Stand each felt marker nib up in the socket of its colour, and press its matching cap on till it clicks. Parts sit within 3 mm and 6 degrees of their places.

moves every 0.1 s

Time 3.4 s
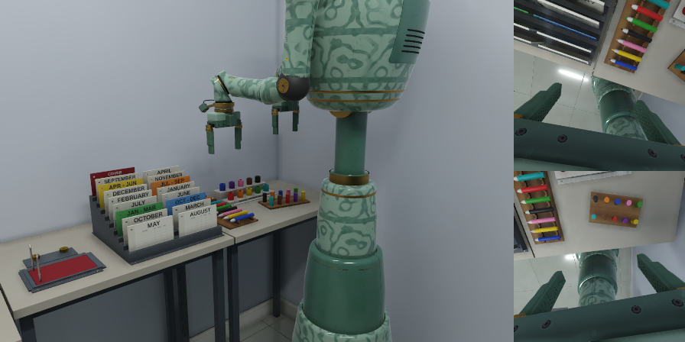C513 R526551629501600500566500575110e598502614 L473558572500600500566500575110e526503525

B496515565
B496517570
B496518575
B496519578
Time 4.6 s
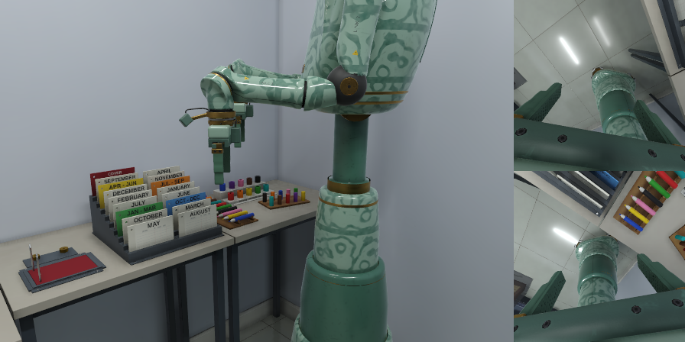C513 R486551558501600501503499600110e551502593 L481558480500600500503500600110e552503479

B497515561
B497513555
B497511547
B498509539
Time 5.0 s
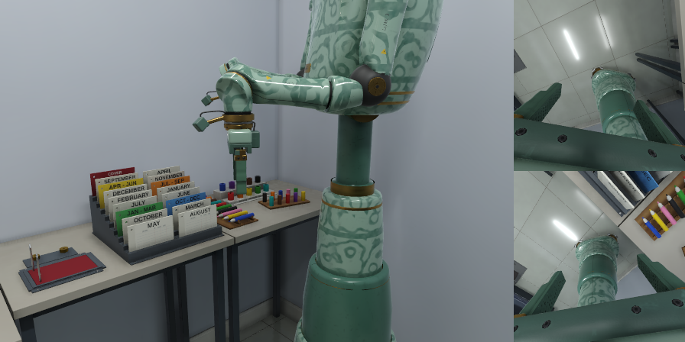C513 R485550539501600501487499599110e543502583 L492558462500600501487500599110e563503471

B499507531
B499506522
B499503513
hold
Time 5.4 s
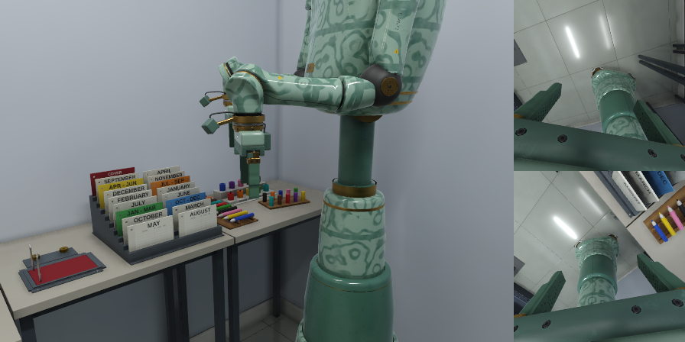C513 R485550532501600501481499598110e540502579 L497558455500600501481500598110e568503468

hold
hold
hold
hold
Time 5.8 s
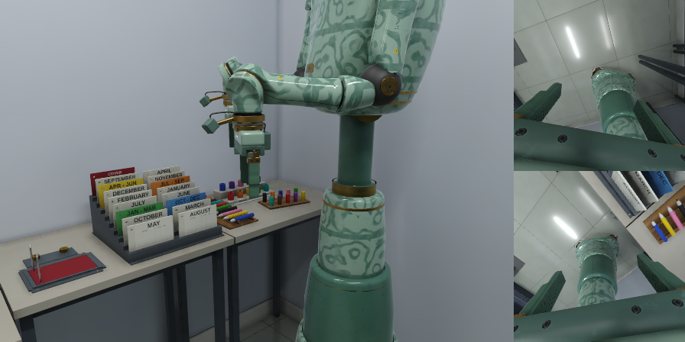C513 R485551533501600501481500598110e540502579 L497558456500600500482500598110e568503468

R500497510498497498460
R500495524497493496460 L500500499
R500493538496488494460 L500499498
R500490546496485493460 L499499497
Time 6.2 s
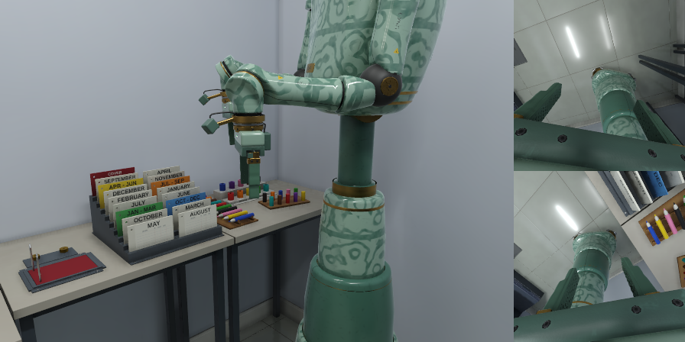C513 R484548545508600496469506595051e540502585 L497558455500600500482500598110e568503468

R500489550497485493461 L499500495
R501489552499485493500e495496533 L499500494
R501489551501485493500e486489546 L499499494
R500489552502485493500e479480559 L500499494
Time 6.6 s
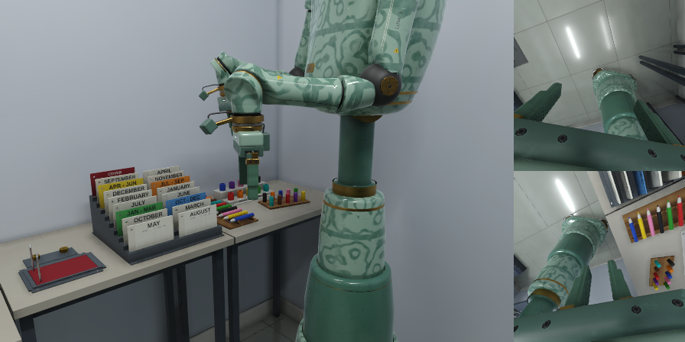C513 R484543567518598498449511585026e538500601 L496558452500600500482500598110e567503467

R500489553503486493500e476472563 L500500494
R501489554503488492500e477466560 L499500495
R501489549503490492500e481466549 L499500495
R501490544503493493500e487471536 L500500495
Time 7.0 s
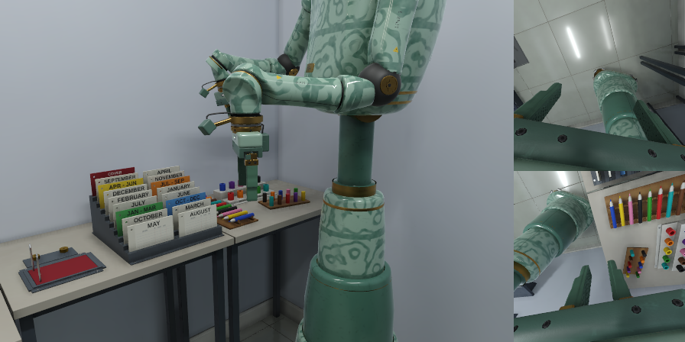C513 R484538589528596506437514576026e529487625 L496558450500600500482500598110e566503465

R501492535503495494500e493481523 L500500496
R501493526502497495500e496488513
R500496514e498494506 L500499499
R500499505501499499500
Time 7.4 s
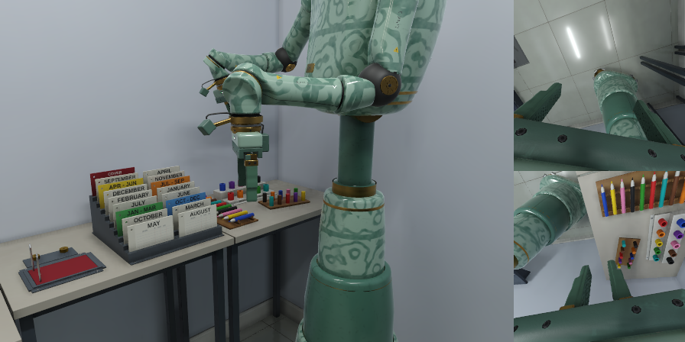C513 R484536598533594509435516574026e527481632 L496558449500600500482500598110e566503465

hold
hold
hold
hold
L500501500
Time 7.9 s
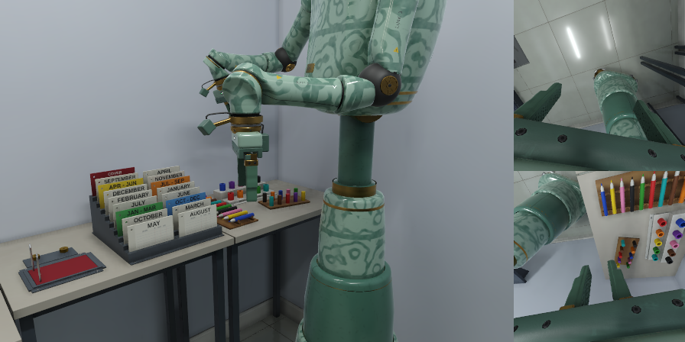C513 R484536598533594510434516574026e526481632 L496558449500600500482500598110e566503465

R500503499e497497505 L500504500e500503500
R500508499e493496509 L500507500e500508500
R500511500e493499510 L500511500e500512500
R500514501e494504509 L500514500e500515500
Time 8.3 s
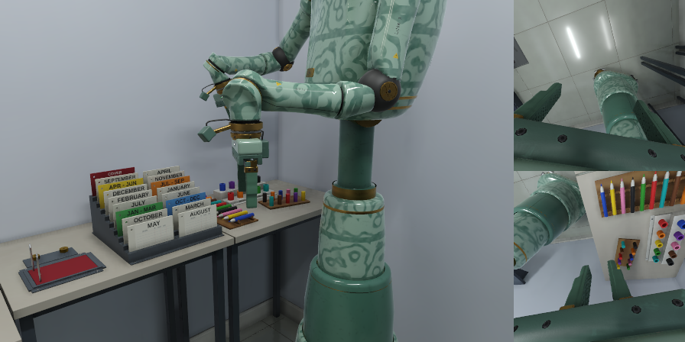C513 R484540598533594510434516574026e524480635 L496562449500600500482500598110e566506464

R501518500e495508507 L501518500e500519500
R501522500e495512506 L501521500e500521500
R500524500e495514504 L500524500e500521499
R500526500e496515503 L500526500e500521498
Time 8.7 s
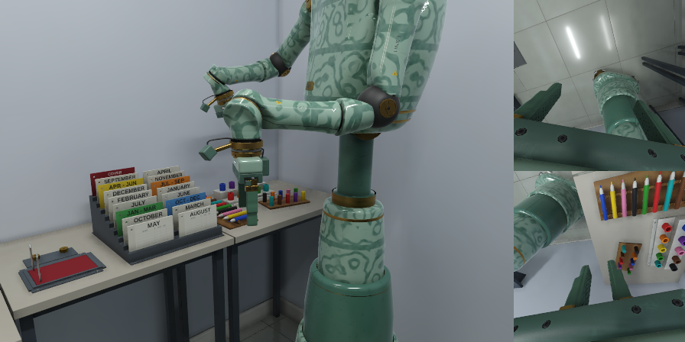C513 R484550598533594510434516574026e522485637 L496572449500600500482500598110e566514464

R500523500e497516503 L500523500e500521499
R500521500e498516503 L500521500e500521500
R501520500e497516502 L500521500e500521500
R500520500e497517502 L501521500e500521500
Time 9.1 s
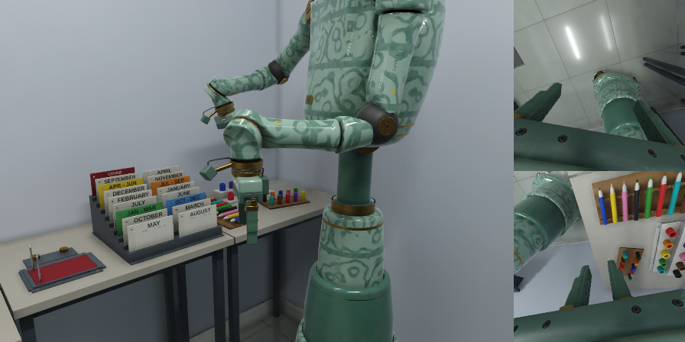C513 R484560598533594510434516574026e520492638 L496582449500600500482500598110e566523464

R500519499e498516502 L501519500e500521501
R500520500e498517502 L500520500e500521500
R500520500e498517502 L500520500e500521500
R500521500e498517502 L500521500e500521500
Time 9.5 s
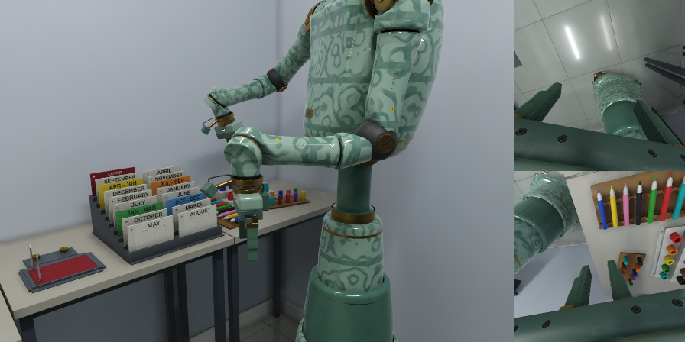C513 R484569598533594510434516574026e519500639 L496591449500600500482500598110e566533464

R501520500e498517502 L500520500e500521500
R501521500e498518502 L500521500e500521500
R500520500e498518502 L501521500e500521500
R500519500e498517502 L501520500e500521500
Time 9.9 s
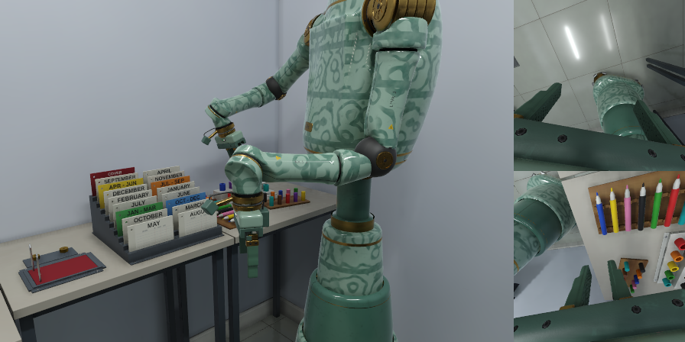C513 R484578598533594510434516574026e518507639 L496600449500600500482500598110e566542464

R500519500e498517502 L500519500e500521501
R500521500e498518501 L500520500e500521500
R501521500e498518501 L500520500e500521500
R501521500e498518501 L500521500e500521500
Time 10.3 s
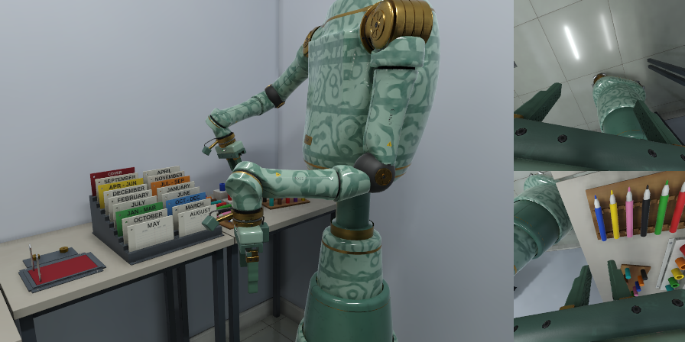C513 R484587598533594510434516574026e517515640 L496609449500600500482500598110e566551464

R500520499e498518501 L501520500e500521501
R500520500e498518501 L501520500e500521500
R501519500e498517502 L500519500e500521500
R501519500e497517502 L500520500e499521500
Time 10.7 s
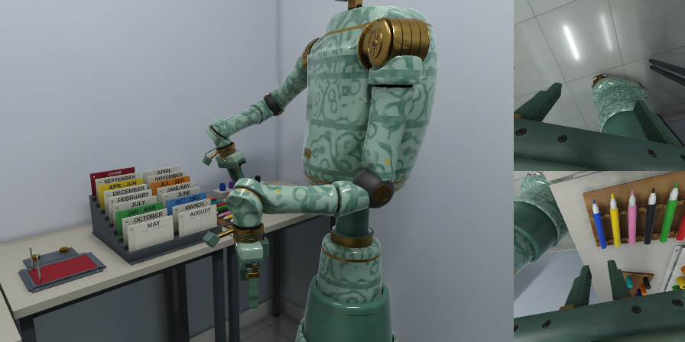C513 R485596598533594510434516574026e516523640 L496618449500600500482500598110e566560464

R500520500e497518501 L500521500e499521500
R500521500e497518501 L501521500e500521500
R500521500e497518501 L501520500e500521500
R500519500e497517502 L500519500e499521500
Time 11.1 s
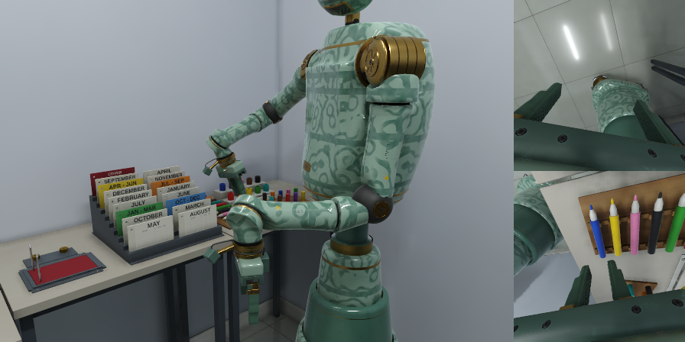C513 R484605598533594510434516574026e515531641 L496627449500600500482500598110e566569464

R500519500e497517502 L500520500e499521501
R500520500e497518502 L500520500e499521501
R500520500e497518502 L500520500e500521500
R501518500e497516503 L500519500e500521500
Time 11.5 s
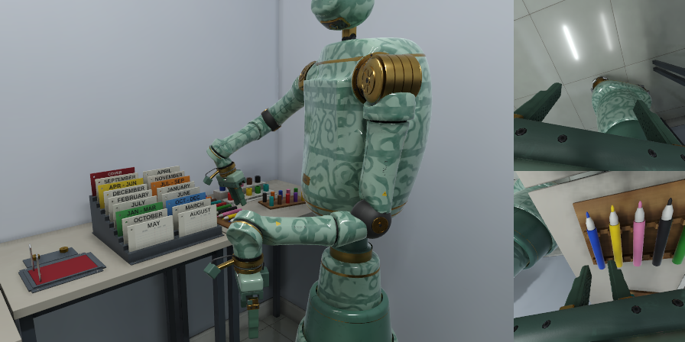C513 R484614598533594510434515574026e514538642 L496636449500600500482500598110e566578464

R501514500e496514503 L500515500e500521502
R500511500e496511503 L501511500e500517503
R500507500e497506502 L501507500e500510501
R500503500e499501501
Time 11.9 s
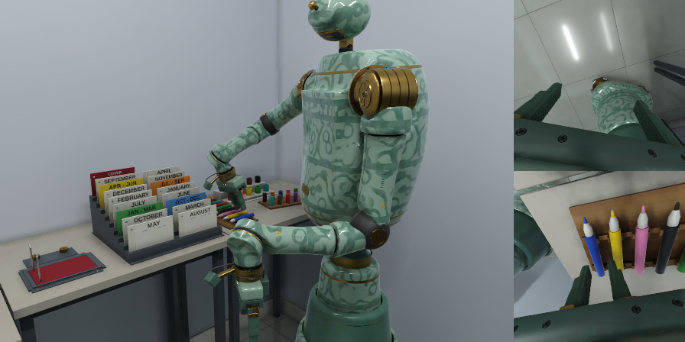C513 R484618598533594510434515574026e512543643 L496640449500600500481500598110e566585465

hold
hold
hold
hold
R500500499e507511497
